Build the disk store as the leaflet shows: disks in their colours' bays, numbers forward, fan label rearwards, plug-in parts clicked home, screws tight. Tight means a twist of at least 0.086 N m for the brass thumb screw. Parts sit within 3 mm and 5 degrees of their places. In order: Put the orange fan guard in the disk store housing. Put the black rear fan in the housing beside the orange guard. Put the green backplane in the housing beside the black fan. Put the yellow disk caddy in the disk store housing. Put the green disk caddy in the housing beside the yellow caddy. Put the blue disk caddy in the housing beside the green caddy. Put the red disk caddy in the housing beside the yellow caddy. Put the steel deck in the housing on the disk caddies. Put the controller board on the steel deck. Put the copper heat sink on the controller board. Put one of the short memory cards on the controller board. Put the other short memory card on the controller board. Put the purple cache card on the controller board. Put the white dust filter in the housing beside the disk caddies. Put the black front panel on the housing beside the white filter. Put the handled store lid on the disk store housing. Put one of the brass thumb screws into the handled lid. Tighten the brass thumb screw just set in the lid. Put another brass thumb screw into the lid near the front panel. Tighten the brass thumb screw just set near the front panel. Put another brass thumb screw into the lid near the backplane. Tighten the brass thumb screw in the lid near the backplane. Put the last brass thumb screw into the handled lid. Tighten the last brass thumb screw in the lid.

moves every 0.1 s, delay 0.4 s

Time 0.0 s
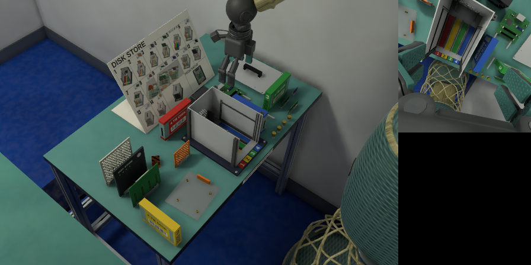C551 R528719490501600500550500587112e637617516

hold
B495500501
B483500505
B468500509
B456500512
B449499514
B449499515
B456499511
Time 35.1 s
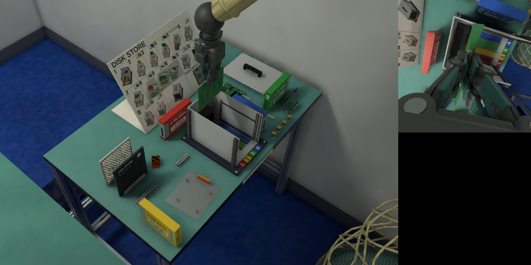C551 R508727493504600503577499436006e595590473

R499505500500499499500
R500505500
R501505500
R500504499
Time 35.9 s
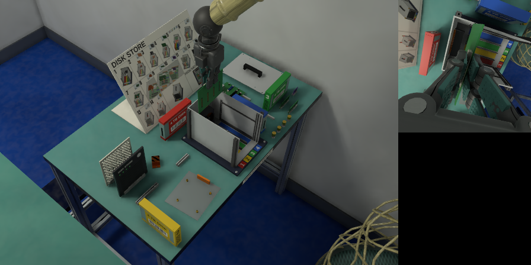C551 R508731493505600503578498437006e593592474

R501505501
R501505501498500502500
R501505501498500502500
R501504501
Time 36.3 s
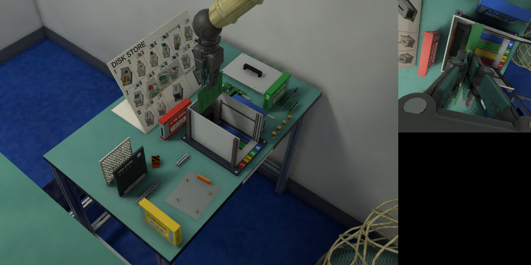C551 R508732493505600504578498437006e591593473

R501504501498500501500
R501505500
R500506500
R500505499
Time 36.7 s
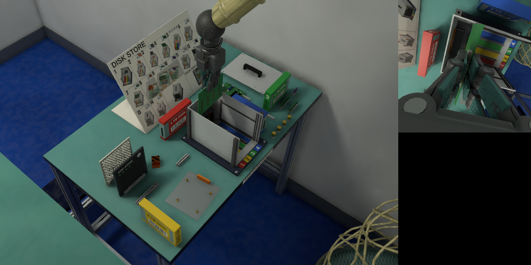C551 R508735494502600501578499437006e592593477

R500505499
R500505499
R500506500
R500505500
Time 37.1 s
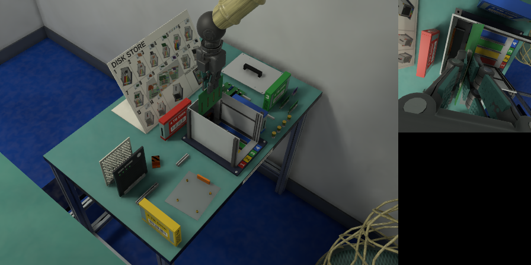C551 R509738494502600499578498437006e592594479

R500505499
R500505499
R501505499
R500503499
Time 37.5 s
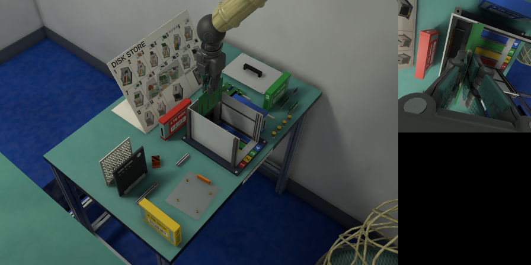C551 R509740494502600499578498437006e591596479

R500501500
hold
hold
hold
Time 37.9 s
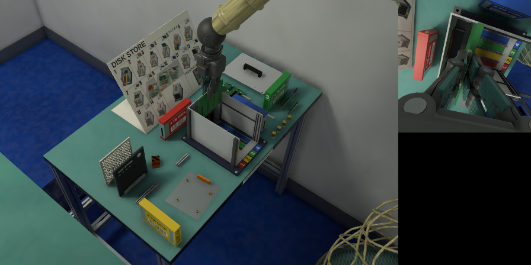C551 R509742494502600499578498437006e589597479

hold
hold
R501499500
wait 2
R500509499
R500519499e491510504
R500526500e488514505
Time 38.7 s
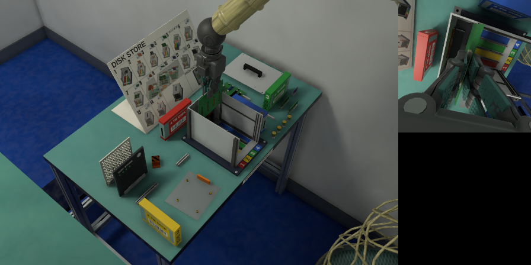C551 R509742494502600499578498437006e589597479

R501528500e487516504
R501529500e486517503
R501529499e486517503
R500528499e486517503
